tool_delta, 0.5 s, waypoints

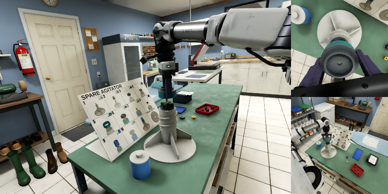R 73 154 559, 0 100 0, -2 0 100, 70. Base. Camera 403, -3 29 96, 100 9 0

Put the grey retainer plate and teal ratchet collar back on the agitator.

R503500539500500500490 B500500500
